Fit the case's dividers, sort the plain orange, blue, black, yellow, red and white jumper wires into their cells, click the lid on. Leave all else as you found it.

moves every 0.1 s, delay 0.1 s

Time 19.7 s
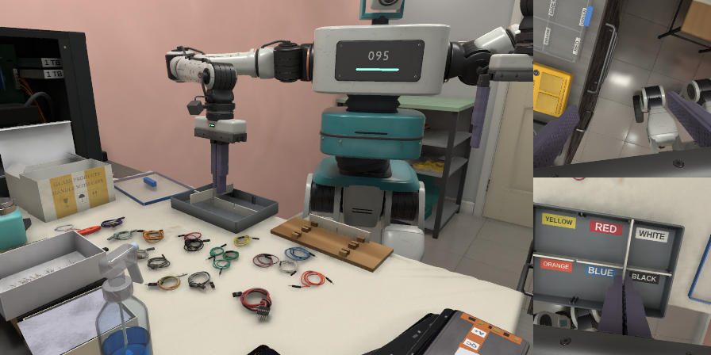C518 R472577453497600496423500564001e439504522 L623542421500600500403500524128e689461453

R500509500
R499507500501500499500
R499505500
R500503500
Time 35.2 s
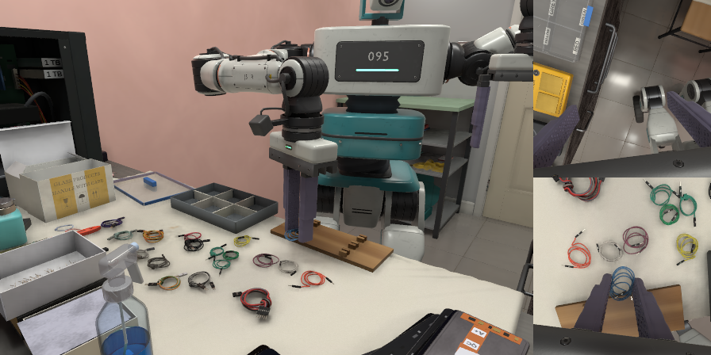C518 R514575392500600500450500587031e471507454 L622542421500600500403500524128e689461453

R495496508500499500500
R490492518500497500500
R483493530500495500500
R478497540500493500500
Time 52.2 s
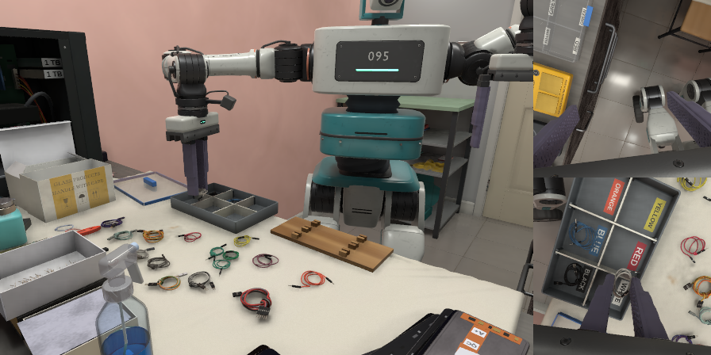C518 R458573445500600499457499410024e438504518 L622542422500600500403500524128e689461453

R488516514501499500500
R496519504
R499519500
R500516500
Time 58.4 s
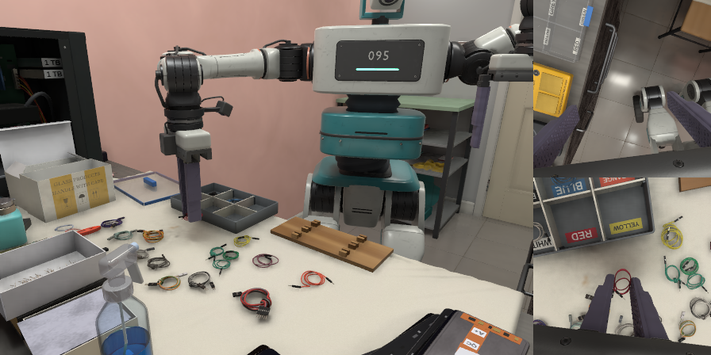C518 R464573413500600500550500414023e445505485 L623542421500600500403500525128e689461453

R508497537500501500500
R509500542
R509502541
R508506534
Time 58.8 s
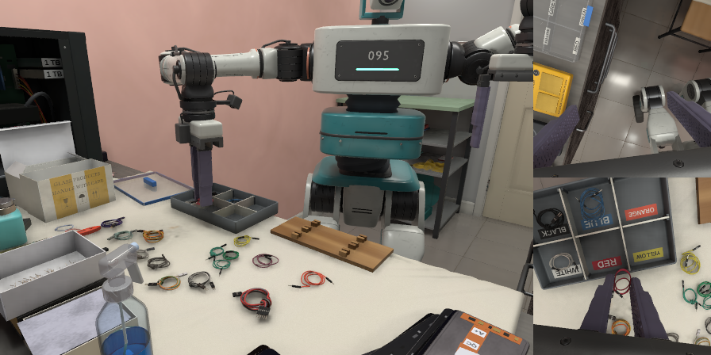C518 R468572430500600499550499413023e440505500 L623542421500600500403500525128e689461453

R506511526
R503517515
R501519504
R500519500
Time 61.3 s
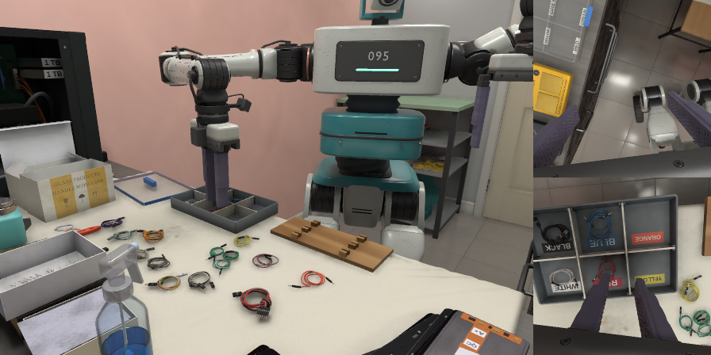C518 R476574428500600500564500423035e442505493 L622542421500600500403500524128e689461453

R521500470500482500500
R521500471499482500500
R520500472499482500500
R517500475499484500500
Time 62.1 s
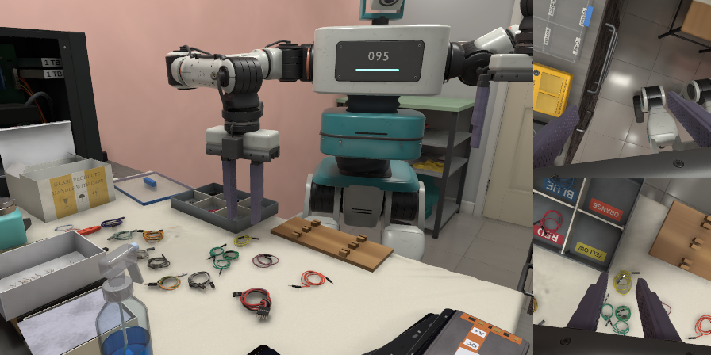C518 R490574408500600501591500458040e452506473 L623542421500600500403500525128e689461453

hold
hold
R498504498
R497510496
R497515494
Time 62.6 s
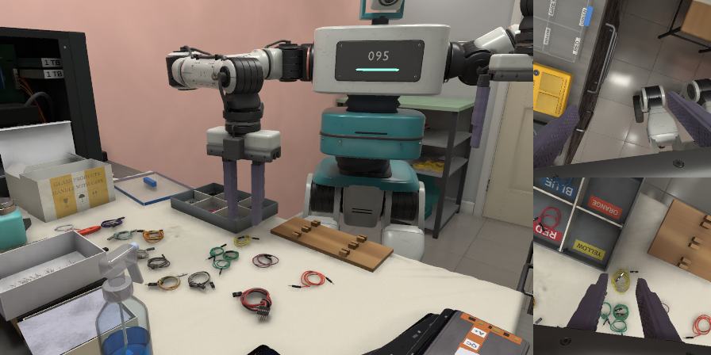C518 R489576407500600500591500458040e452507472 L623542421500600500403500524128e689461453

R497517493
R498518495
R499517498
R500510500
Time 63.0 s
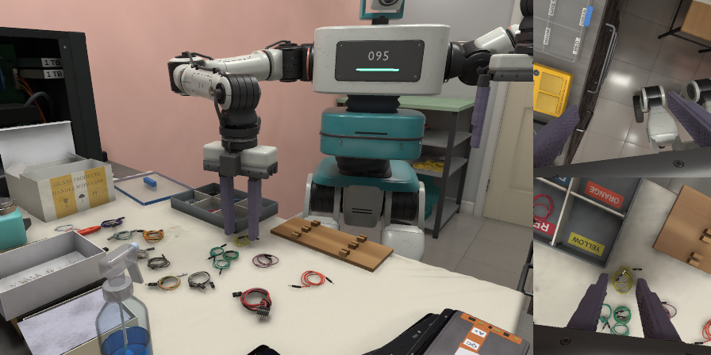C518 R488583405500600500591500458040e454510471 L623542421500600500403500524128e689461453

hold
hold
R500501501500500500485
hold
hold
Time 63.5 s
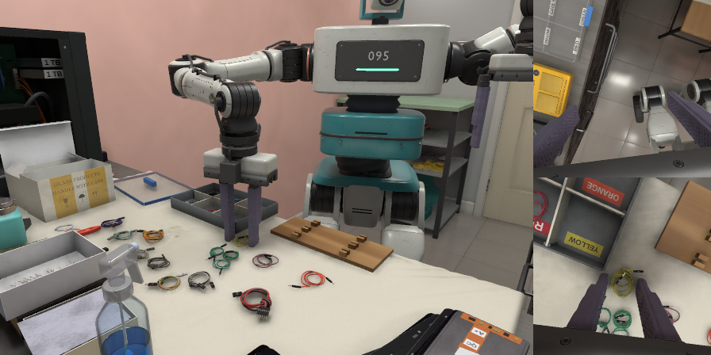C518 R488584405500600500591500458040e454510471 L623542421500600500403500524128e689461453

hold
hold
R500501500500500500497
hold
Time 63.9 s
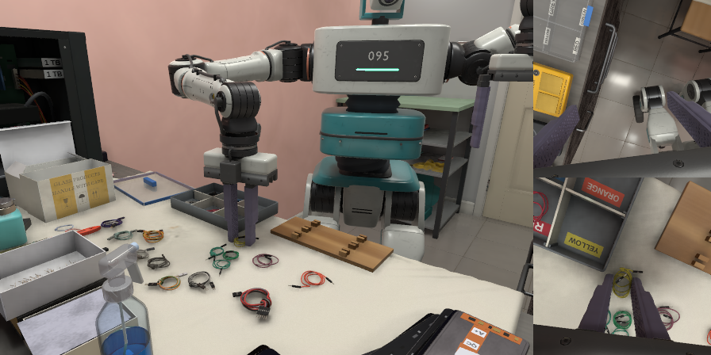C518 R488584405500600500591500458024e454510471 L623542421500600500403500524128e689461453

hold
R500500500
R500491500
R500481500
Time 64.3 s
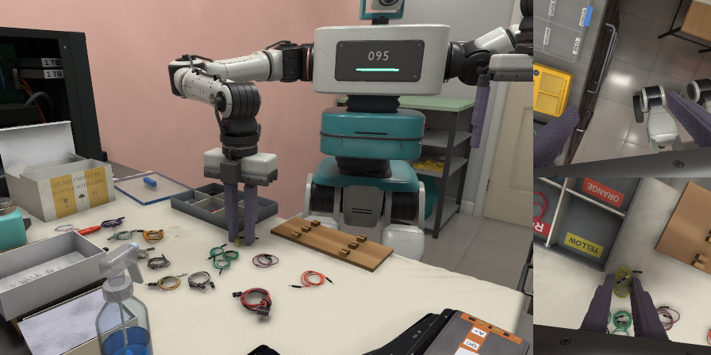C518 R488583405500600500591500458023e453510471 L622542421500600500403500524128e689461453

R500476499
R500478499
R500487500
hold
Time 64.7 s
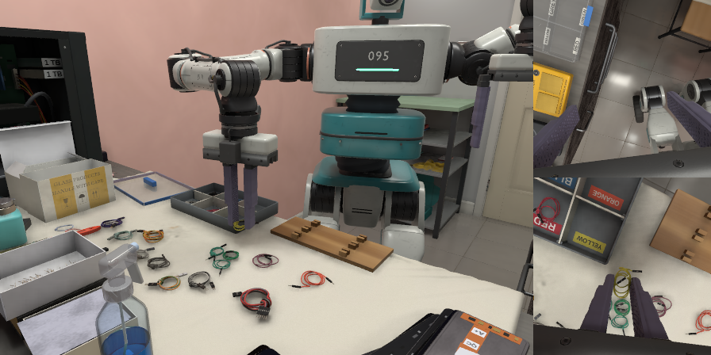C518 R488575405500600500591500458023e453507472 L623542421500600500403500524128e689461453

R500500500
hold
hold
hold
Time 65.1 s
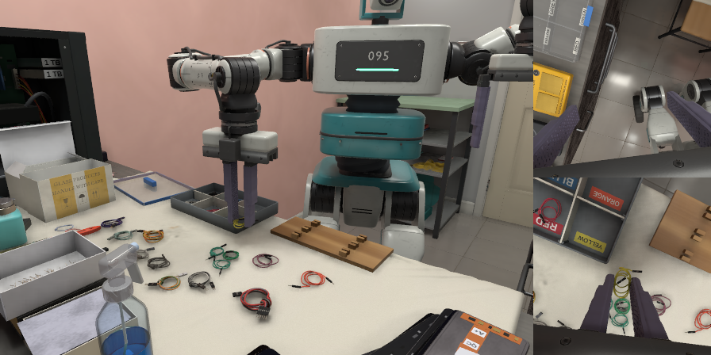C518 R488575405500600500591500458023e453507471 L623542421500600500403500524128e689461453

R498496507500503500500
R496493514500506500500
R494494521500510500500e488495518
R493497525500514500500e487496521
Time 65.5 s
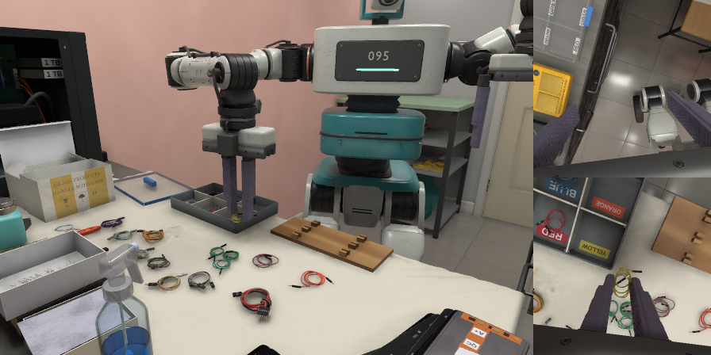C518 R487572411500600500586500450023e450505476 L622542421500600500403500525128e689461453

R492499527500515500500e487497523
R492501527500515500500
R493506525500513499500
R495511522501509499500
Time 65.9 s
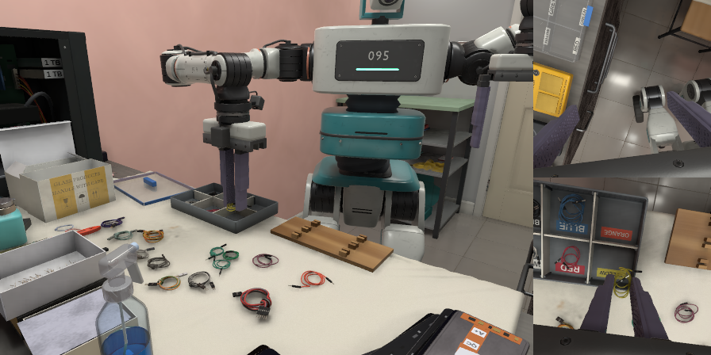C518 R484573422500600499573499432023e444505487 L623542421500600500403500524128e689461453

R497516513501504500500
R499519504
R500519501
R500516500
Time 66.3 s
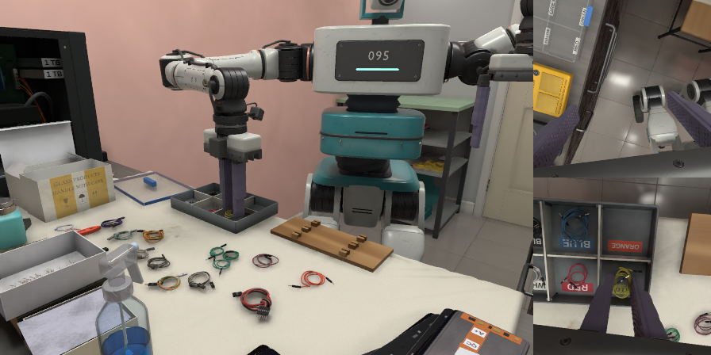C518 R483581426500600500571500429023e444508490 L623542421500600500403500524128e689461453

R500509500
hold
hold
hold
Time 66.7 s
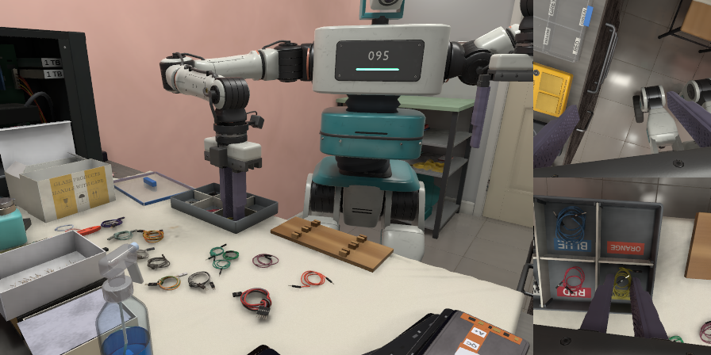C518 R483583426500600500571500429023e444509490 L623542421500600500403500524128e689461453

R500500500500500500515
hold
hold
hold
hold
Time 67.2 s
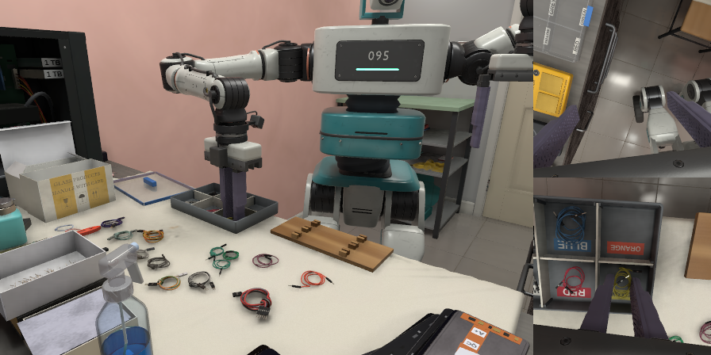C518 R483583426500600500571500429037e444509490 L623542421500600500403500524128e689461453

hold
R500492500
R500478500
R507474490500501500500
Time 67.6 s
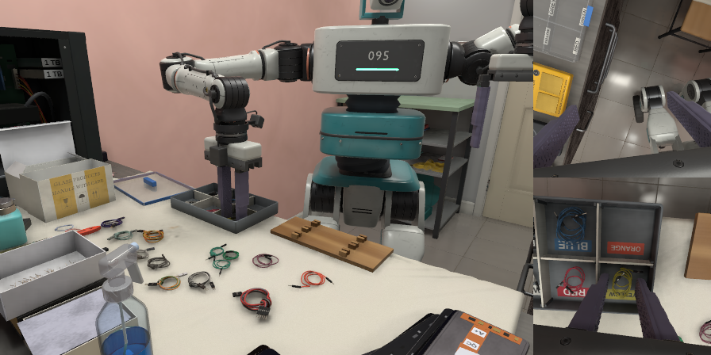C518 R483581426500600500571500429038e443507490 L622542421500600500403500524128e689461453

R519484474
R528494462500502500507e521497457
R532498458
R533499458500502500500
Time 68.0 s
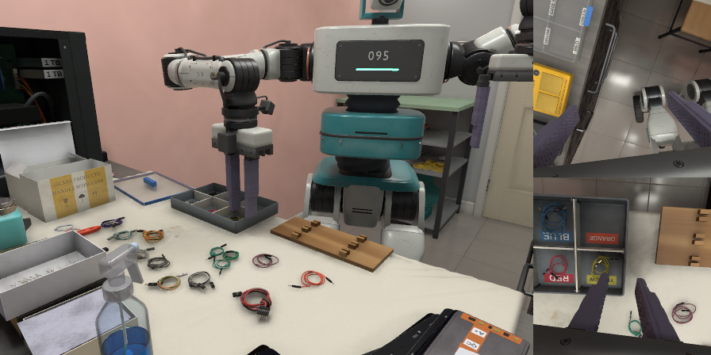C518 R492574413500600500569500428038e452506474 L623542421500600500403500524128e689461453

R533500458500502500500
R532500457499502500500
R532500457499502500500
R532500458499502500500
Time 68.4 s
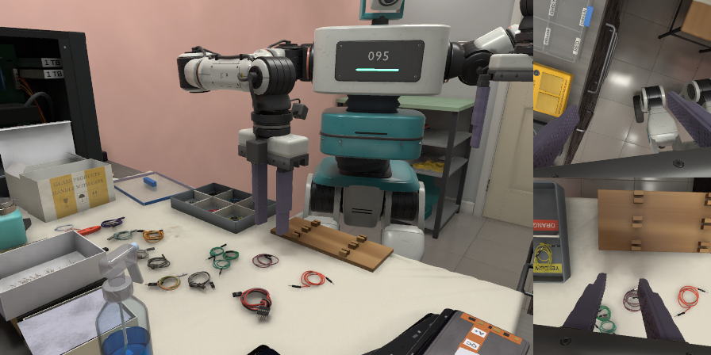C518 R506574395500600501567500426045e468507456 L622542421500600500403500524128e689461453

R532500458498502500500
R527500463498502500500
R520500472
R512500482499501500500
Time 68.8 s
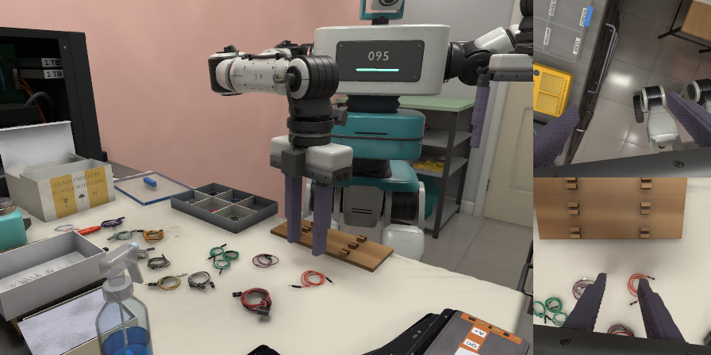C518 R519574378501600501565500424045e487507445 L623542421500600500403500524128e689461453

R505500492
hold
hold
R498506498499502500500
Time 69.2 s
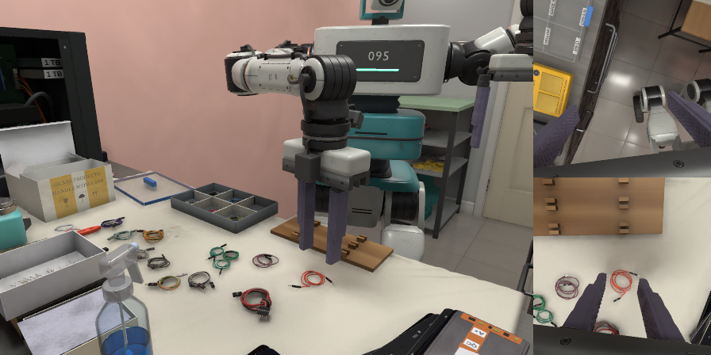C518 R521574375501600500564500423045e490507444 L622542421500600500403500525128e689461453

R496511497500504500500e502500499
R494515496500505500500e503504499
R495516495500506500500e505507499
R497518498500504500500
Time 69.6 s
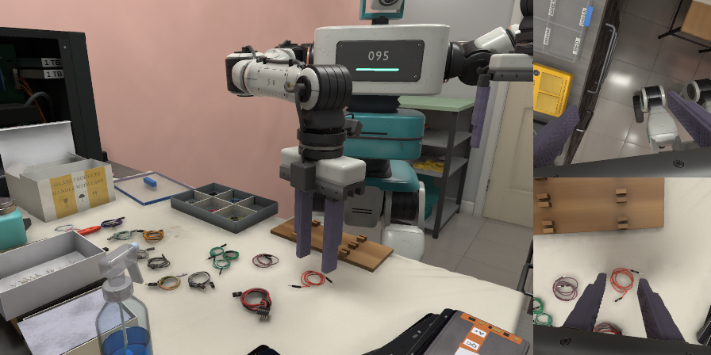C518 R519579374501600500559499419045e491508443 L623542421500600500403500524128e689461453

R499517499
R499511500
hold
R500502500500500500484
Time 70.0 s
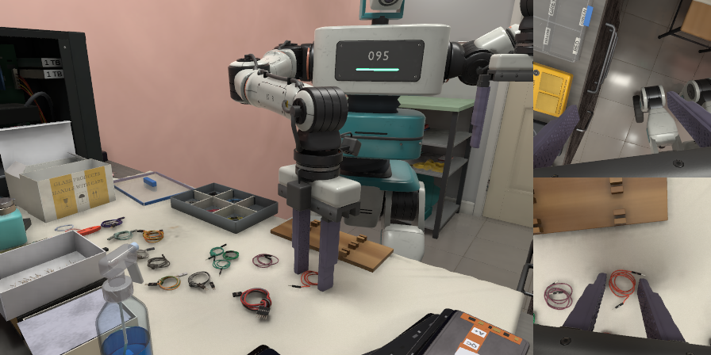C518 R519584373500600499557499418045e492511444 L623542422500600500403500524128e689461453

hold
hold
hold
hold
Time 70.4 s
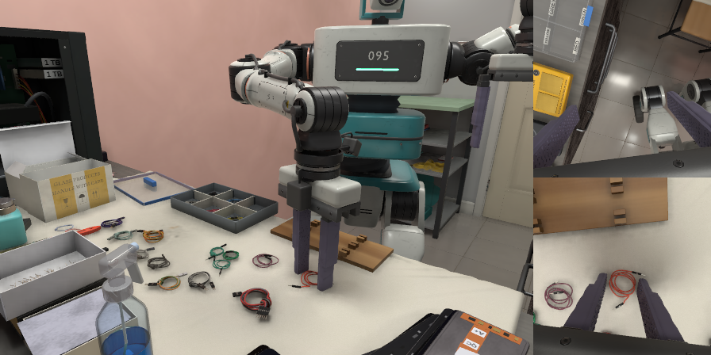C518 R519584374500600500557500418030e492511444 L622542422500600500403500525128e689461453

R501502499500500500497
hold
hold
R501500500
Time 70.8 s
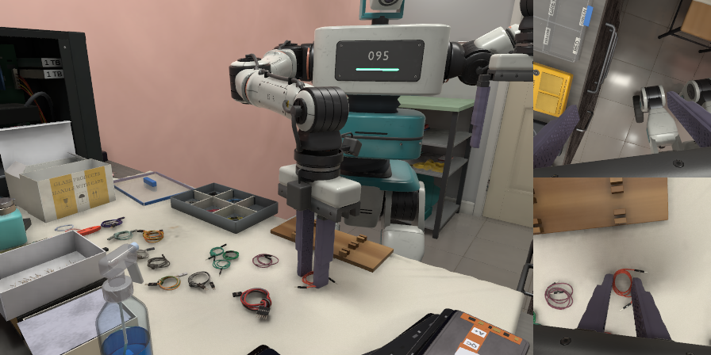C518 R519584373500600500557500418027e492511443 L623542422500600500403500524128e689461453

R501491500
R500481500
R499476500
R500478500
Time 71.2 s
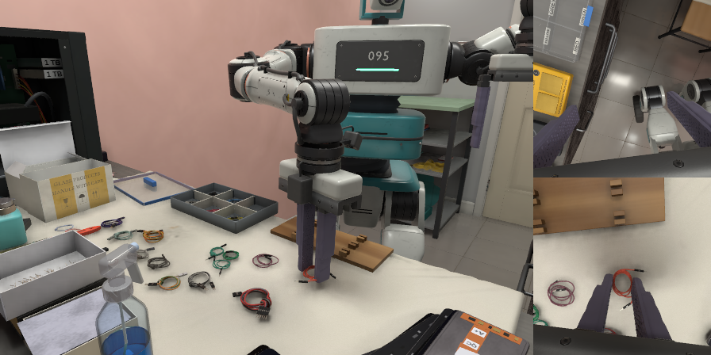C518 R519579373500600500557500418027e491508443 L623542421500600500403500524128e689461453

R500487500
hold
hold
hold
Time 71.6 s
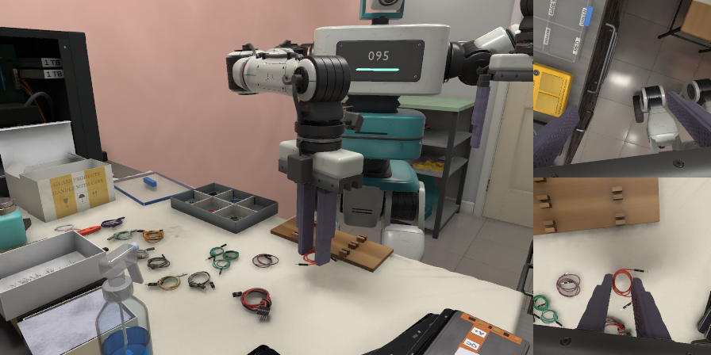C518 R519574373500600500557500418027e491506443 L623542421500600500403500524128e689461453

hold
hold
R497494510500502500500
R492489521499505499500
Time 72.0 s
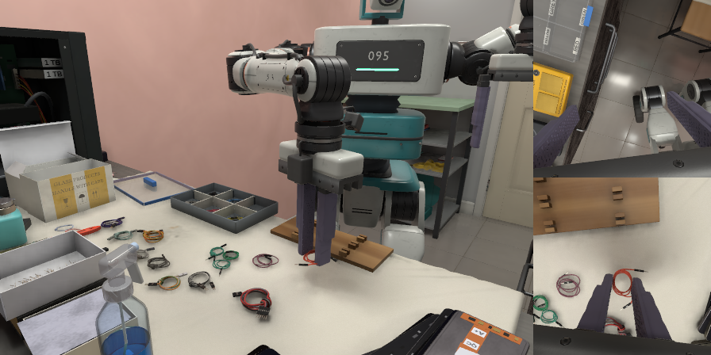C518 R519574374500600500557500418027e488506444 L623542421500600500403500524128e689461453

R486491534498511498500
R483497545498516497500e445499532
R482500550499518496500
R482499551499519495500
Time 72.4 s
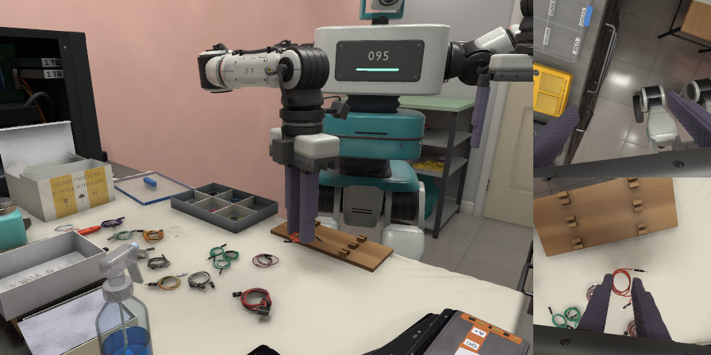C518 R512571390502600496541495409027e466506457 L622542421500600500403500525128e689461453

R482500551499519495500
R482500551500518495500
R482501551500518495500
R482500551500519495500
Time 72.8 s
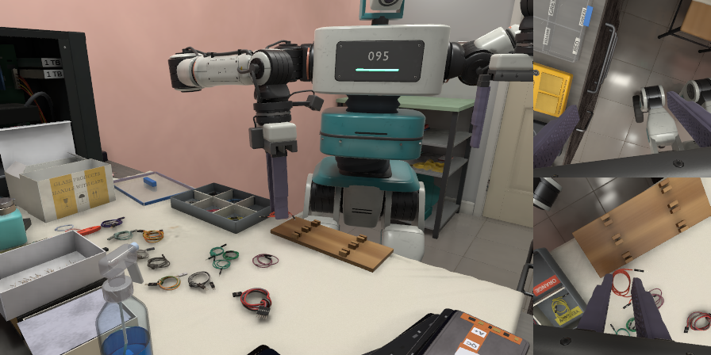C518 R505571412508599492514491401027e449507478 L622542421500600500403500525128e690461453

R481500551501519494500
R482501548501517494500
R486505538501512496500
R491508526501507498500
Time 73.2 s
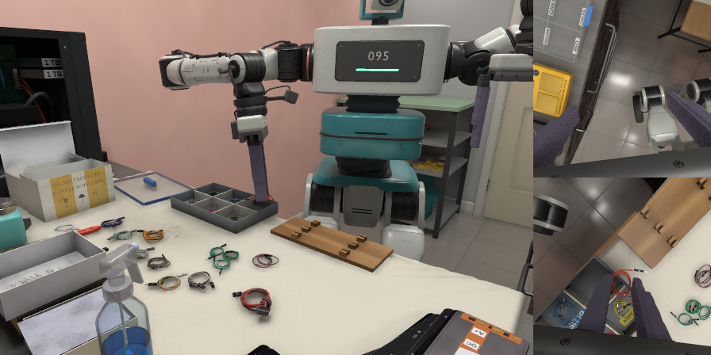C518 R497571433513598488486490401027e440507502 L622542421500600500403500524128e690461453

R496510513500503498500
R498511504498501497500
R499513500497500496500
R499513500497500496500
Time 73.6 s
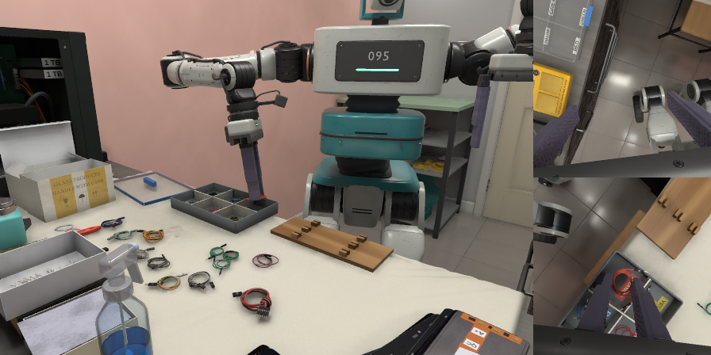C518 R495576438516598485482488402027e439508509 L623542421500600500403500524128e689461453

R496508503
R493503506
R495503504502500503500
R499505501505500506500e502499480
